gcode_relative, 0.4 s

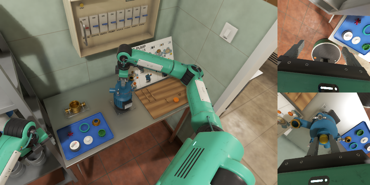R 609 -378 229, 0 0 -100, -63 78 0, 30. L 608 156 205, 0 0 -100, 0 -100 0, 110. Base. Camera 155 158 996, 34 -54 -77, -78 -62 9

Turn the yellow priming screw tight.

T1 G91 G1 X-0.4 Y0.0 Z-0.1 A0.0 B-0.2 C51.6 S30.4
